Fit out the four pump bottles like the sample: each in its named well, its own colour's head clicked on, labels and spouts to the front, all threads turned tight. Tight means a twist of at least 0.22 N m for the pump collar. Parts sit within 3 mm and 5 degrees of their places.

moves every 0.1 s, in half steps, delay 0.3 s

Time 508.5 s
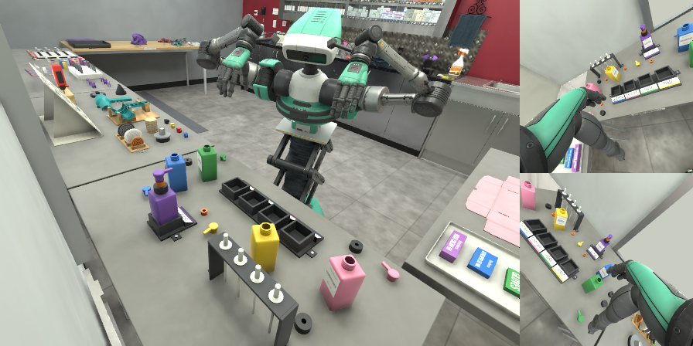C532 R484561480500600501452501412096t515488623i521606624m504606625r487607622l472604602e445546562 L566559446500600501548499588096t515512623i521394624m504394625r487393622l472396602e652552471

hold
R501492502 L501492502
R502478504e502494495 L502478504e492498493
R502462504498500501500e504486494 L502462504498500501500e489490490
R502450504e506472495 L502452504e485480491
R502444504e510462498 L502444504e484470494
R501456502e509466500 L501456502e489472496
R500468500e505472502 L500468500e493478499
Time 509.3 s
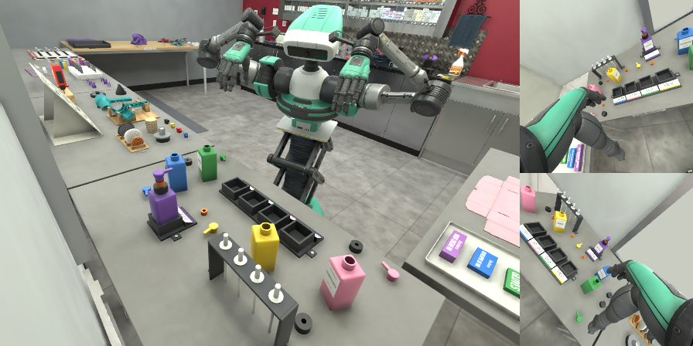C532 R484555480499600500452500412096t515488623i521606624m504606625r487607622l472604602e445544561 L566553446500600500548500588096t515512623i521394624m504394625r487393622l472396602e651551470

R499464498e506466504 L499466498e494472501
R499460498e507460506 L499460498e495466504
R500458500e507460506 L501456502e492466502
R500464500e506466504 L501462502e492472502
R499466498e506468504 L499466498e492476502
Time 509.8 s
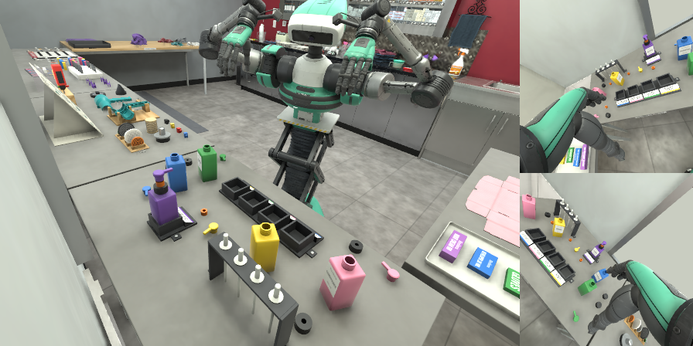C532 R484543480500600500452500412096t515488623i521606624m504606625r487607622l472604602e448535561 L566541447500600500548500588096t515512623i521394624m504394625r487393622l472396602e648544469

R498466496e506466504 L496466495e487476500
R498470496e506468504 L497472497e487478501
R499484498e503478503 L499484498e491490500
R500498500502500499500e500494500 L500496500e492504497
L499502498502500499500
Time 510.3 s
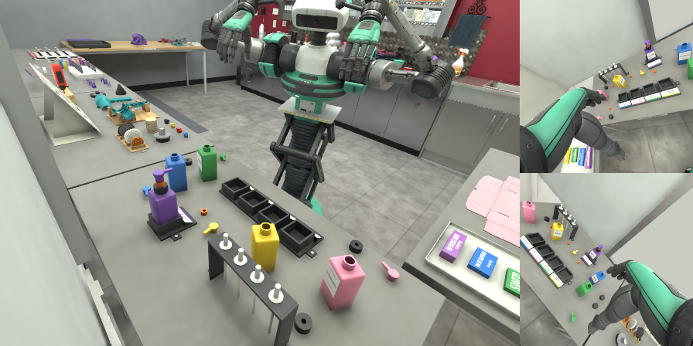C532 R484533480499600500452500412096t515488623i521606624m504606625r487607622l472604602e449525562 L566531446500600500548500588096t515512623i521394624m504394625r487393622l472396602e645536470

R499496498500500500500
L500498500
R501496502
B501501499
B504506496
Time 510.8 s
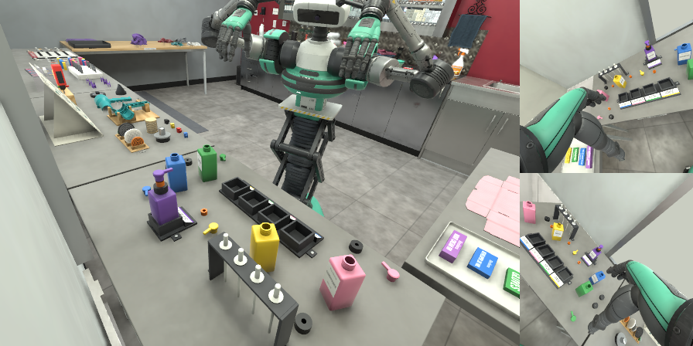C532 R484533480500600501452501412096t515488623i521606624m504606625r487607622l472604602e450523562 L566531446500600501548499588096t515512623i521394624m504394625r487393622l472396602e644536469

B510514492
L502500495500500500500 B516522488
B522528484
B527535480
L502502495 B531540476
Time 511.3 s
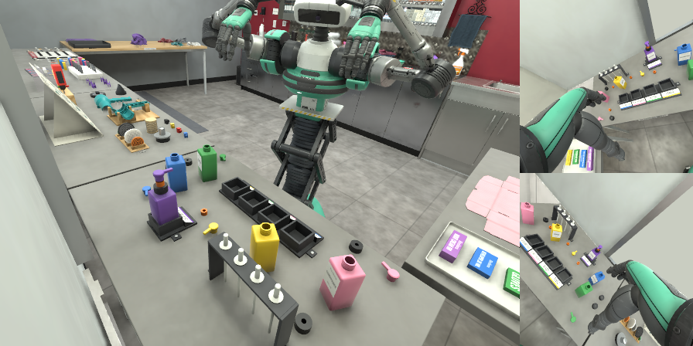C532 R484532478500600500451500413096t515488623i521606624m504606625r487607622l472604602e451523561 L565530443500600500549500587096t515512623i521394624m504394625r487393622l472396602e644536466

B534545474
B537548472
B540551470
B542553468
B542553468
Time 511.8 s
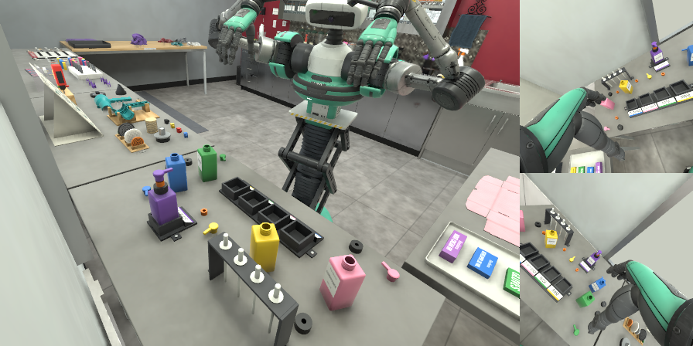C532 R487532461500600501444501417096t515488623i521606624m504606625r487607622l472604602e460523548 L565530419500600501556499583096t515512623i521394624m504394625r487393622l472396602e645536438

B541553469
B540551470
B538549471
B534545473
B530540476
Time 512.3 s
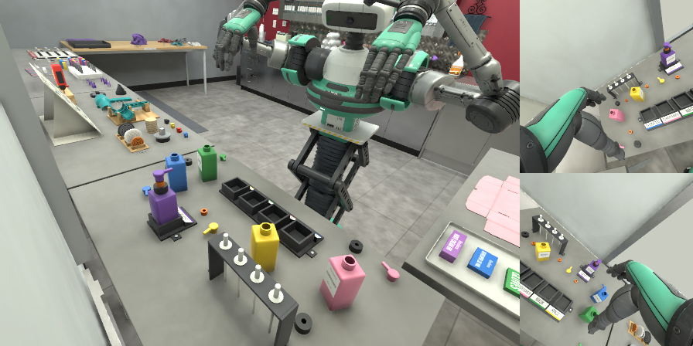C532 R489532437500600501435501424096t515488623i521606624m504606625r487607622l472604602e472523528 L561531387500600501565499576096t515512623i521394624m504394625r487393622l472396602e643536397

B527534480
B522528484
B516522488
B510514492
B505507496
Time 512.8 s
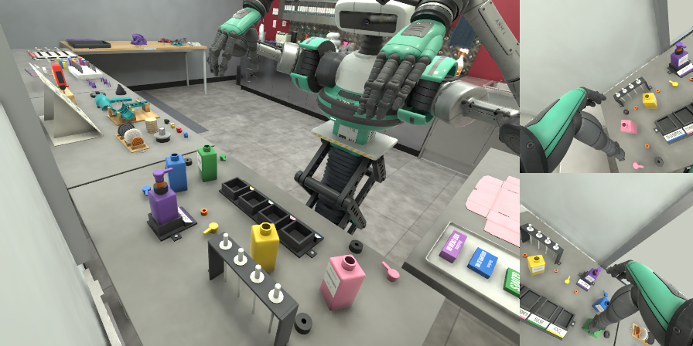C532 R488532420500600501428501430096t515488623i521606624m504606625r487607622l472604602e479523510 L556531363500600501572499570096t515512623i521394624m504394625r487393622l472396602e637536365

hold
hold
hold
hold
hold
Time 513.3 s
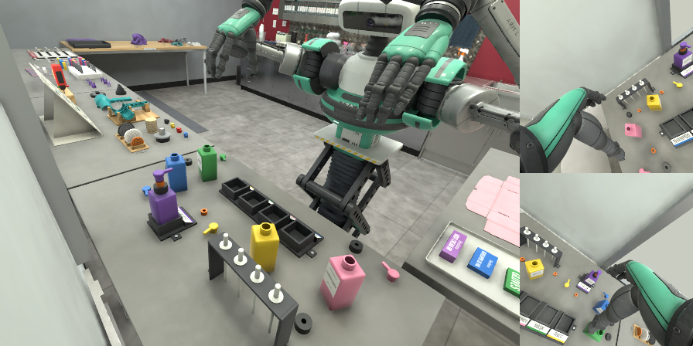C532 R487532416500600501427501432096t515488623i521606624m504606625r487607622l472604602e481523505 L554531358500600501573499568096t515512623i521394624m504394625r487393622l472396602e635536355

E499505
E495524
E490549
E487566
E488562
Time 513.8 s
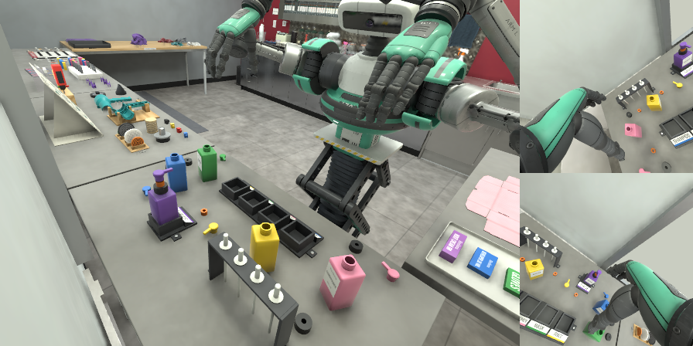C532 R487532416500600501427501432096t515488623i521606624m504606625r487607622l472604602e481523505 L554531358500600501573499568096t515512623i521394624m504394625r487393622l472396602e635536355

hold
hold
hold
hold
hold
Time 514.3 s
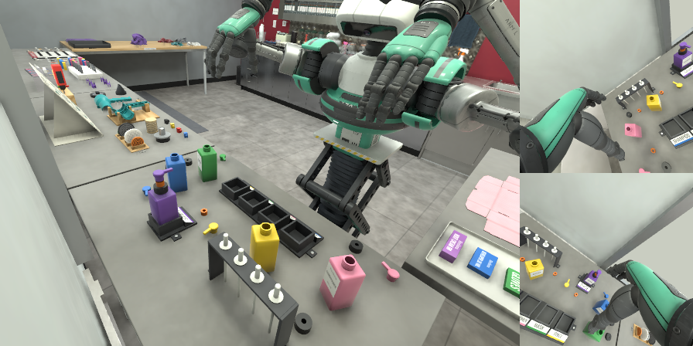C532 R487532416500600501427501432096t515488623i521606624m504606625r487607622l472604602e481523505 L554531358500600501573499568096t515512623i521394624m504394625r487393622l472396602e635536355

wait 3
R503502500500500497500
R506504500500500494500
R510508498498498490500
R516514498498498484500
R521518498498498479500e499508510
R528520496496498475500e497506509
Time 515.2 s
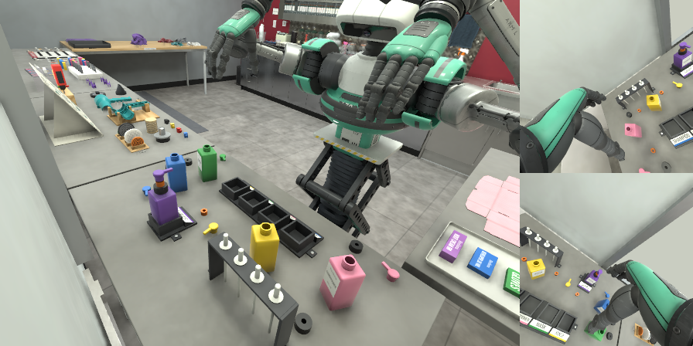C532 R488533416502600501427502432096t515488623i521606624m504606625r487607622l472604602e481523505 L554531358500600501573499568096t515512623i521394624m504394625r487393622l472396602e635536355

R534522496498498470500e496508513
R540522499498498465500e498512511
R545520499496498458500e498512514
R551518499496500452500e498514514
R552514500497502448500e496522516
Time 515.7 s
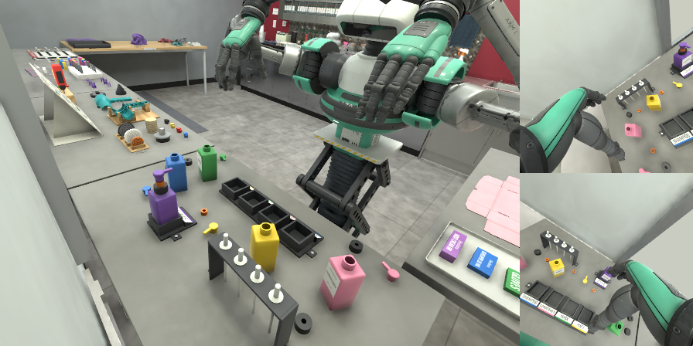C532 R495538415522598499430515430096t515488623i521606624m504606625r487607622l472604602e481525507 L554531358500600501573499568096t515512623i521394624m504394625r487393622l472396602e635536355

R557506501498504443500e496524519
R558496503500508436500e498522520
R557486504501510432500e499518521
R554478504504512426500e499520524
R547466503505516422500e499526524
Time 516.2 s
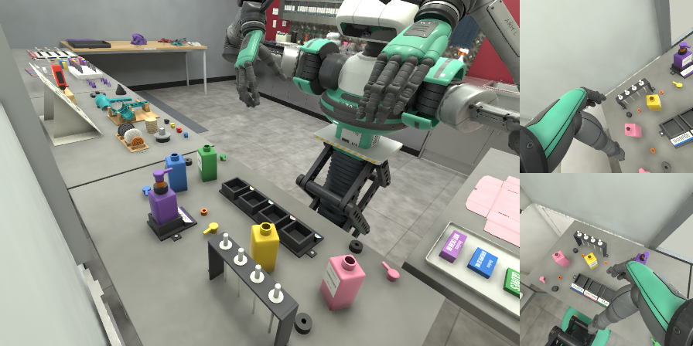C532 R510541415562578496442542430096t515488623i521606624m504606625r487607622l472604602e480530511 L554531358500600501573499568096t515512623i521394624m504394625r487393622l472396602e635536355

R535454500507518416500e501524525
R521444498512520412500e502522527
R506436497516522408500e504522528
R489432495518524405500e504522531
R466434490523524403500e505522532
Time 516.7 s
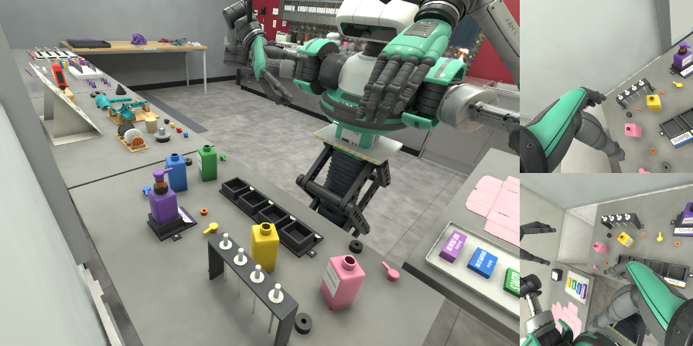C532 R525532415596522486474574438096t515488623i521606624m504606625r487607622l472604602e480535517 L554531358500600501573499568096t515512623i521394624m504394625r487393622l472396602e635536355

R443438488527524399500e507522531
R420444485529526396500e508520532
R402462484532526393500e509520534
R385480485534524391500e511518535
R372500487535522390500e511512532
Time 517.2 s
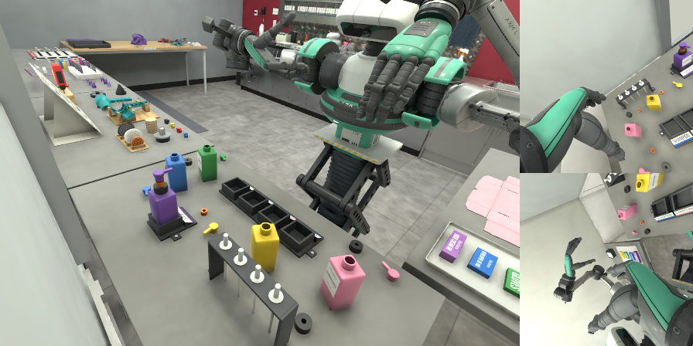C532 R519512412575447462534581453096t515488623i521606624m504606625r487607622l472604602e481541525 L554530358500600501573499568096t515512623i521394624m504394625r487393622l472396602e635535355

R365528491536520386500e512514534
R363552494538520384500e514514535
R367576501538520384500e515510536
R374600508539518380500
R387624515540518373500
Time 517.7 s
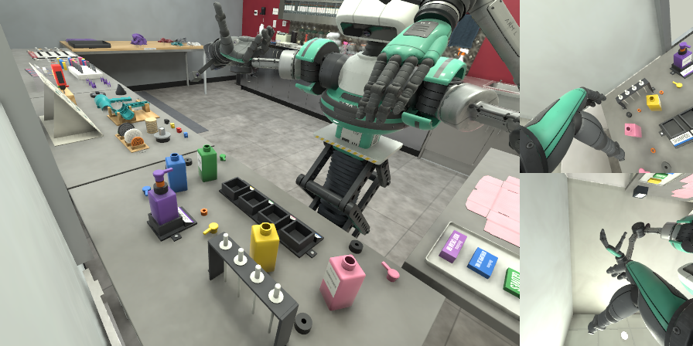C532 R485508407493428431586531459096t515488623i521606624m504606625r487607622l472604602e484545534 L554531358500600501573499568096t515512623i521394624m504394625r487393622l472396602e635536355

R410640520544518369500
R443634523544518374500
R475610521543518390500e502496510
R499580518541516410500
R506552520536520427500
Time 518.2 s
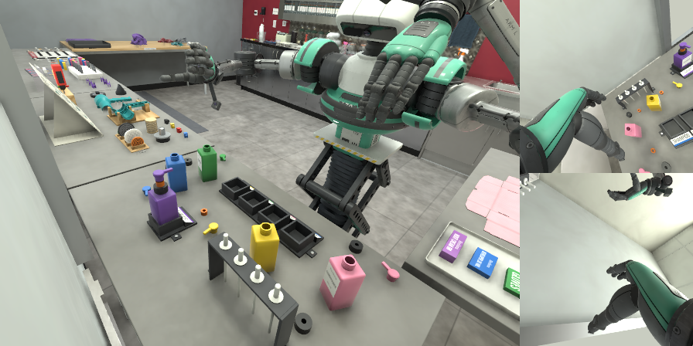C532 R452540409436506423567455441096t515488623i521606624m504606625r487607622l472604602e487547542 L554531358500600501573499568096t515512623i521394624m504394625r487393622l472396602e635536355

R508536521532524440500
R505520524530528448500
R504510528528532455500
R504504531524536460500
R501498534523540464500
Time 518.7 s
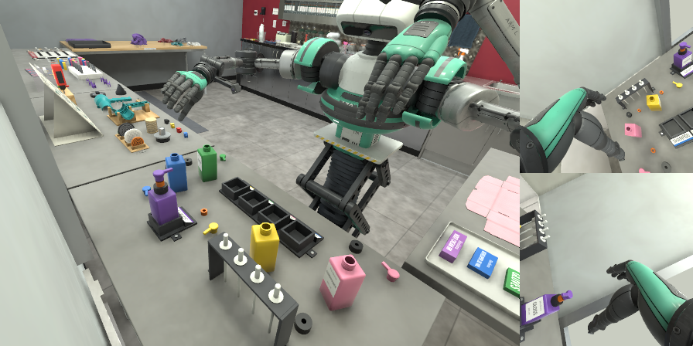C532 R450562414456571446515446417096t515488623i521606624m504606625r487607622l472604602e487546542 L554531358500600501573499568096t515512623i521394624m504394625r487393622l472396602e636535355

R498494537520542467500e492500485
R498492540516542471500e494502486
R500492538515542476500
R500488538514542480500
R501486537511540483500
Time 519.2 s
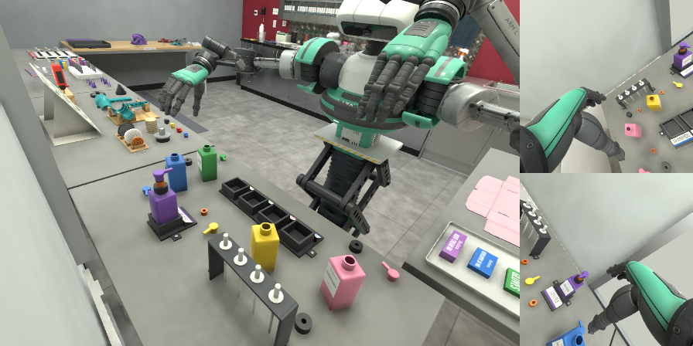C532 R451564425478595478464471411096t515488623i521606624m504606625r487607622l472604602e486545538 L554531358500600501573499568096t515512623i521394624m504394625r487393622l472396602e636535355

R500486535509538484500
R500484533507536487500
R501486531505532489500e497502492
R501486528505530491500e495504487
R502488524504526493500
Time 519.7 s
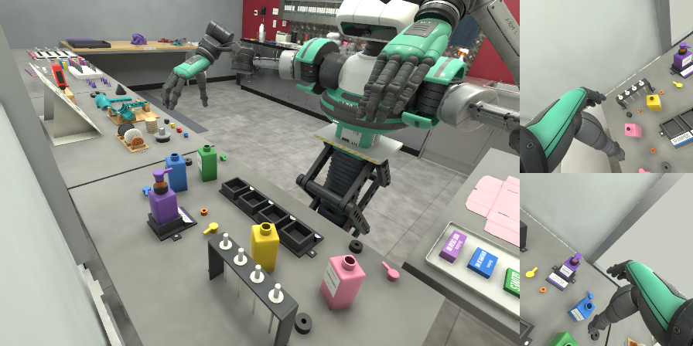C532 R452562435492599494430490430096t515488623i521606624m504606625r487607622l472604602e485544536 L554530358500600501573499568096t515512623i521394624m504394625r487393622l472396602e635535355

R501488520504522496500
R500490517504518496500
R502494513503514497500
R502496510501508499500
R502498504500504500500
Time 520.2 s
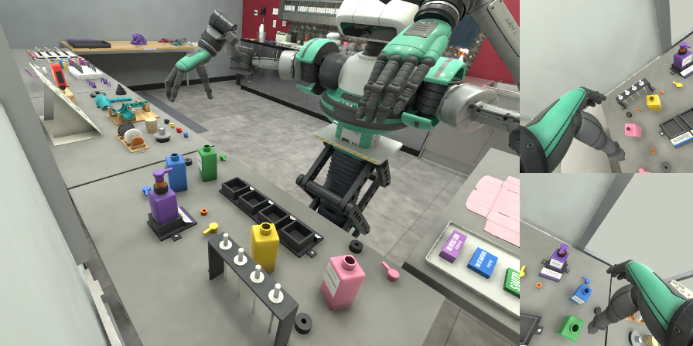C532 R452558442498600499413498451096t515488623i521606624m504606625r487607622l472604602e484544534 L554531358500600501573499568096t515512623i521394624m504394625r487393622l472396602e635536355

R500498503
hold
hold
hold
hold
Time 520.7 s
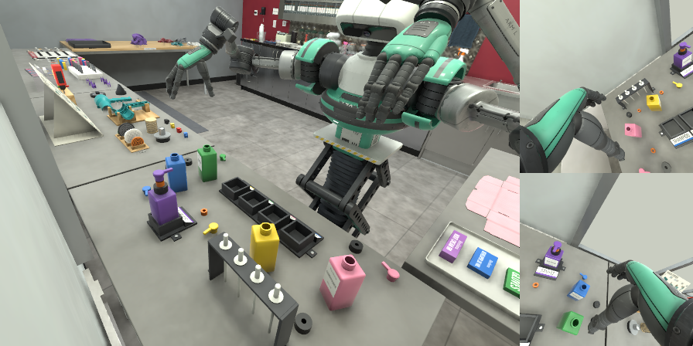C532 R452557445500600500410500457096t515488623i521606624m504606625r487607622l472604602e484543534 L554531358500600501573499568096t515512623i521394624m504394625r487393622l472396602e635536355

Li501500500r500513502l500503502
Li502500500m501500500r500546492l502524507
Li502500500m502500500r502561468l506556494
Lr503548450l507560465
Lr502520455l504536454
Ll501508468
Lr500500492l500499486
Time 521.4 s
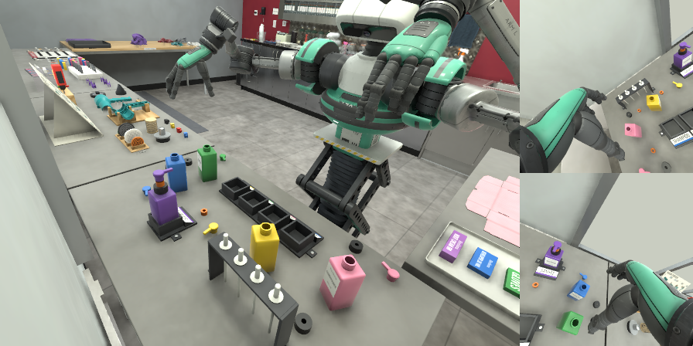C532 R452557445500600500410500457096t515488623i521606624m504606625r487607622l472604602e484543534 L554531358500600501573499568096t515512623i523395624m505394625r488451601l476440604e635536355

hold
Lr500499499l501500498
Ri501500500r500487501l500497502 Ll501500499
Ri502500500m501500500r500460494l502476507
Ri502500500m502500500r502440468l506444494 Ll500500499
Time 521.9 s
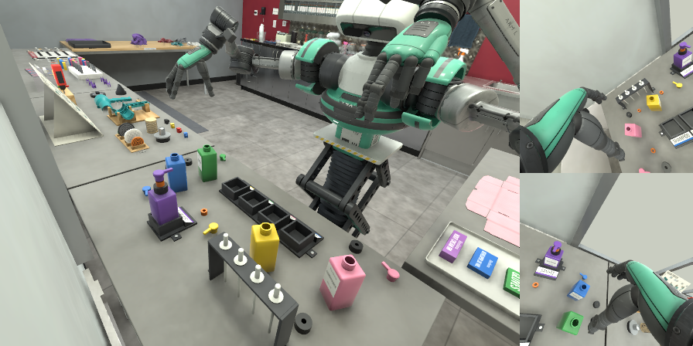C532 R452557445500600500410500457096t515488623i521606624m504606625r487607622l472604602e484543534 L554531358500600501573499568096t515512623i523394624m506394625r490460567l478461561e635536355

Rm502500500r503450451l507440465
Rr503477455l504464454
Rl501492468
Rl500501486
R500500500t500501500i500497501m500499500r500500497l501501494 L500500500t500499500i501503501m500501500
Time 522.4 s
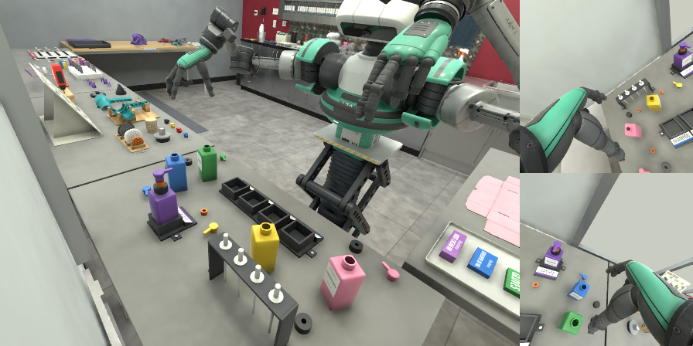C532 R452557445500600500410500457096t515488623i523606624m506606625r490541582l478540583e484543534 L554531358500600501573499568096t515512623i523394624m506394625r490460566l479461560e635536355

R488516492t500506501i500492501m500493500 L500516492500486500500t500494501i501508501m500507500e510496501
R471540484t500510501m500489500 L502538477500468500500t500490501m500510500e524490504
R453576475501500499500i501495500m500495500 L504570460500444500500t500492501i500505500m500505500e530496503
R440610468t500504501 L504602446500424500500e513512501
R442630468t500514501i500492501m500493500r500501498l500500499 L503622442500416500500t500486502i499508501m500508500r500500498l500500499e496526499
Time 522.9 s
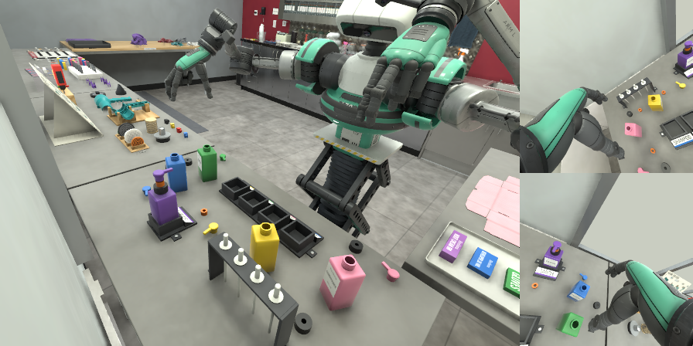C532 R451558444500600500410499457096t515490623i523602625m506604625r490540567l479539560e484544533 L554532357500600501571499571096t515510623i524398625m506396625r490460566l478461560e636535355

R453636475t500501500i500499500m500497500r500500499l500500501 L503630445499420501500t500499500i500501500m500503500r500501500l501500500
R473612485 L503634453497430500500
R489580495r500500501l500500501 L504638460499438499500t500506499r500500501
R497542497 L502636469500452500500
L502632477499466501500e489540503
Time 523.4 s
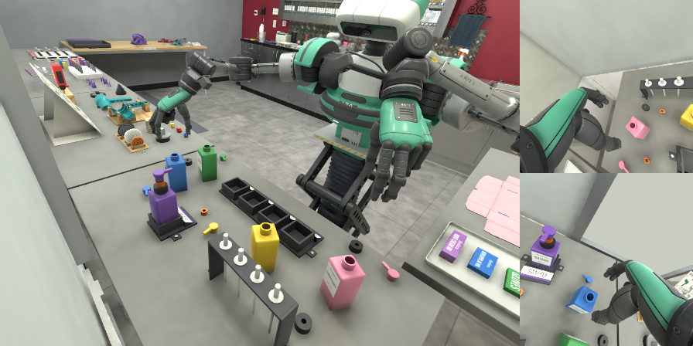C532 R437590437501600501410501457076t515503625i524594626m506594625r490540565l479539560e483551529 L555562343500600501507499600076t515497625i524406626m506406625r490460566l479461559e638539356

Rt500499500 L501606487499480501500
L501572493500490500500
R501498501499502499500 L500538500
L501514501
R500500500500500500500
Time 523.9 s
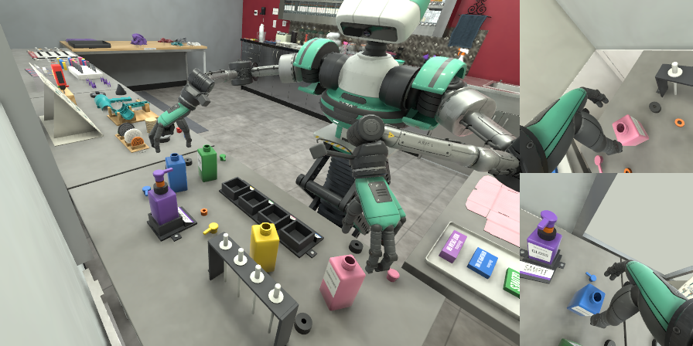C532 R437598436500600501410500457082t515498624i524595625m506595625r490540566l479539560e484555529 L556595337500600500474499597082t515501625i524405625m506405625r490460566l479461560e635551356

R500500500
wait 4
R500498503
L499498501
hold
hold
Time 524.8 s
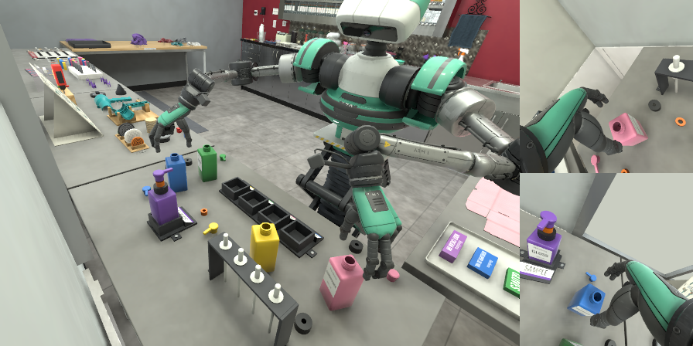C532 R437598436500600500410500457082t515498624i524595625m506595625r490540566l479539560e484555529 L556598337500600501473499596082t515501625i524405625m506405625r490460566l479461560e635553356

L502510504i500501500m500501500
L502524507497502500500t500496500i500505500m500505500
L502542507
L502552504t500496500i500505500m500505500
L500552503t500496500i500505500m500505500
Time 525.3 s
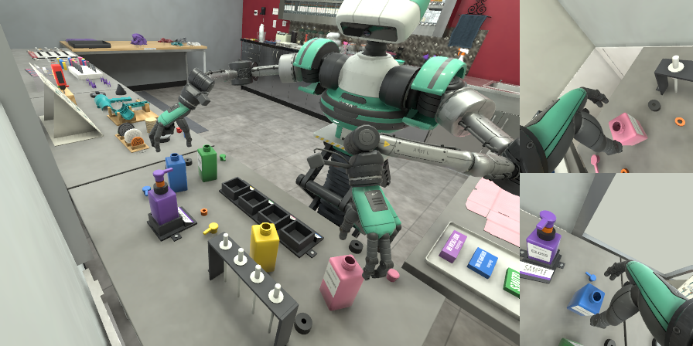C532 R437598436500600500410501457082t515498624i524595625m506595625r490540566l479539560e484555529 L556599337500600501473499596081t515501625i524405625m506405625r490460566l479461560e635553356

L500546500t500496500i500505500m500505500
L500534500t500496500i500505500m500505500
L500522500t500496500i500505500m501505500
L500512500t500496500i500505500m501505500
L500506500t500496500i500505500m500505500
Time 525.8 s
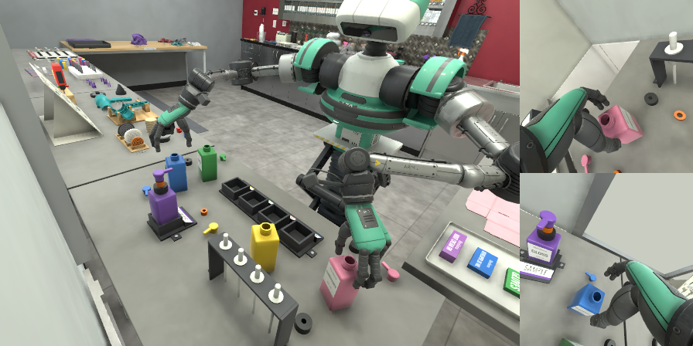C532 R437598436500600500410501457082t515498624i524595625m506595625r490540566l479539560e484555529 L556611338500600500474500597067t515495625i524413625m506413625r490460566l479461560e635557357

Lt500496500i500505500m500505500
Lt500501500i500505500m500502500
Lt500496500i500502500
Lt501486499i499504500m500505499r500500497l500500498
L500496500500502500500t501477497i499508499m499509498l500500497
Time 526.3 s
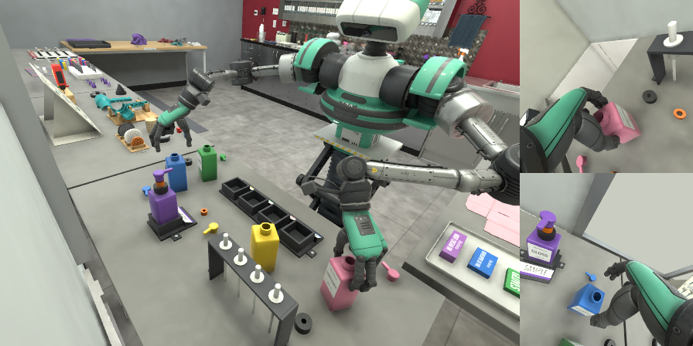C532 R437598436500600500410500457082t515498624i524595625m506595625r490540566l479539560e484555529 L556614338500600499474501597056t515491625i524420625m506420625r490460566l479461560e635559358

L497474506500508500500t501477497i499510498m499510497r500500497e504484496
L493450516500518500500t501477497i499513498m500513497r500500497l501499497
L480442539501546499500r500500497
L465448560501576499500r500500497l501499498
L458460573500592500500r500500497l500500498
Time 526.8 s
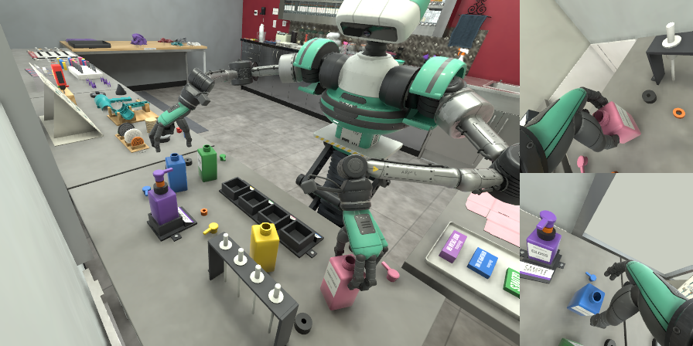C532 R437598436500600500410501457082t515498624i524595625m506595625r490540566l479539560e484555529 L556613339500600499477501597053t515489624i524421625m506421625r490460563l479461557e635557357

L457470578500596500500e528480502
L457478578500598500500r500499497l500500498e526480502
L456484576501598499500
L454490578501598499500
L454490578501600501500r500499499l500499499
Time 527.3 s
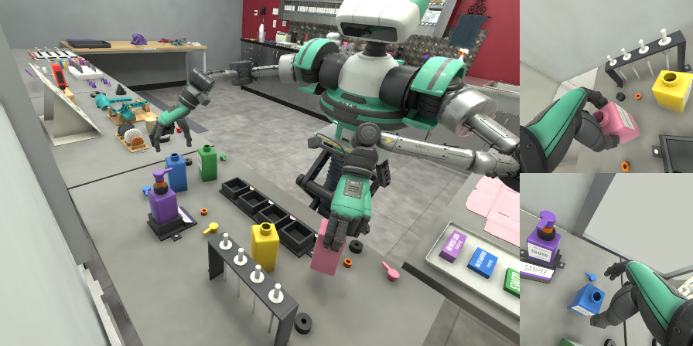C532 R437598436500600500410501457082t515498624i524595625m506595625r490540566l479539560e484555529 L547600354500600499541500591052t515489625i524422625m507421625r490460559l479460554e641552357

L454494578501600501500
L454496578503598500500
L454498578503598500500r499499499l500499499e449500493
L456500576503598500500
L455506573500594500500
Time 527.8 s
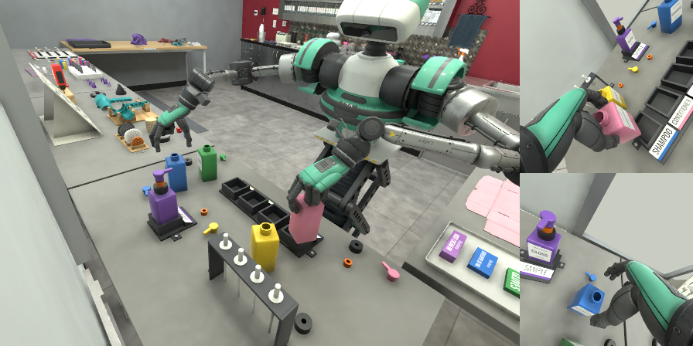C532 R437598436500600500410501457082t515498624i524595625m506595625r490540566l479539560e484555529 L535598374501600499597499524052t515489625i524422625m507421625r490459557l478459552e641551357

L458512571501588501500
L468516555503568500500
L481518535501544499500
L492512517500522500500
L499504504
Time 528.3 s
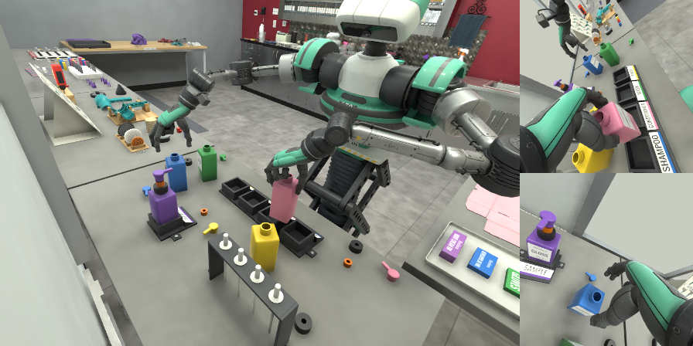C532 R437598436500600500410500457082t515498624i524595625m506595625r490540566l479539560e484555529 L524599394500600499581499441052t515489625i524422625m507421625r490458556l478458551e623553356

hold
hold
hold
hold
L497504503501498501500
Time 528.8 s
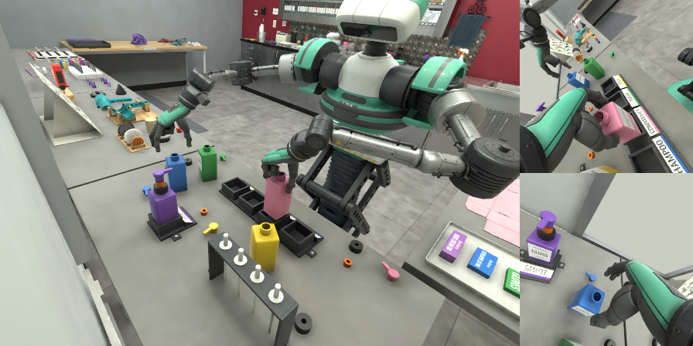C532 R437598436500600500410500457082t515498624i524595625m506595625r490540566l479539560e484555529 L521601399500600500567499426052t515489625i524422625m507421625r490458556l478458551e616556358

L494506503504496501500
L494508503503496500500
L499510501
L500512500500498500500
L500510500
L500510500
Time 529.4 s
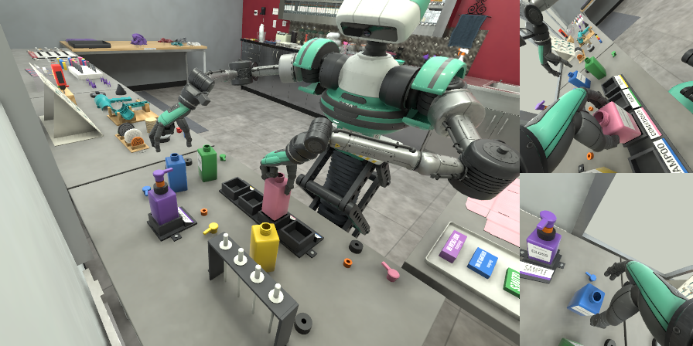C532 R437598436500600500410501457082t515498624i524595625m506595625r490540566l479539560e484555529 L520603399500600501569501427052t515489625i524422625m507421625r490458556l478458551e616557358

L500510500
L500510500
L500510500
L500512500
L500512500
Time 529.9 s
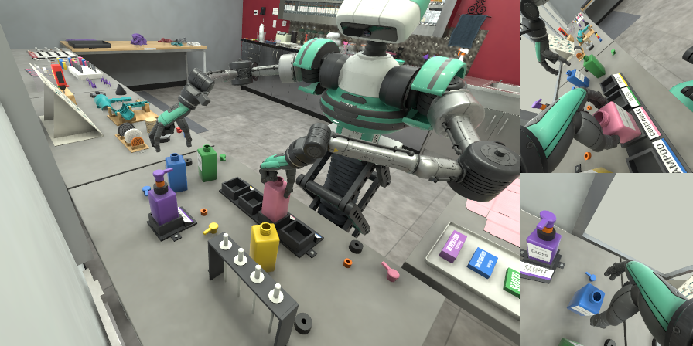C532 R437598436500600500410500457082t515498624i524595625m506595625r490540566l479539560e484555529 L520606399500600501569501428052t515489625i524422625m507421625r490458556l478458551e616558358

L500510500
L500510500
L501510501
L501510501
L500512500
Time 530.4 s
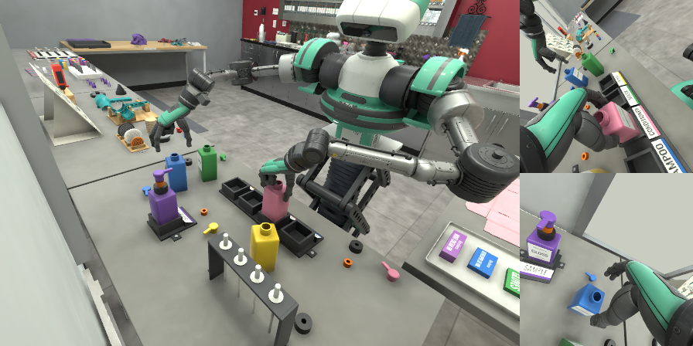C532 R437598436500600500410501457082t515498624i524595625m506595625r490540566l479539560e484555529 L520609399500600501569501428052t515489625i524422625m507421625r490458556l478458551e616559359

L500512500e500498500
L500508500
L501502499
hold
hold
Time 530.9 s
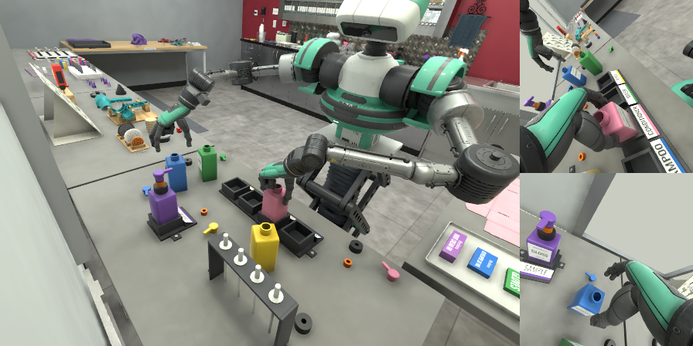C532 R437598436500600500410500457082t515498624i524595625m506595625r490540566l479539560e484555529 L520612400500600501569501428052t515489625i524422625m507421625r490458556l478458551e616560359

hold
R500510500t500505500i500495500m500495500 Lt501487499i500506499m499506499
R500524500 Lt500499500i500501500m500501500
R500540500501500499500t500505500i500495500m500495500 Lt500501500i500499500m500499500
R497546500t500504500i500495500m500495500 Lt500501500i500498500m500498500
R497548500t500505500i500495500m500495500 L500496500t500501500i500498500m500498500
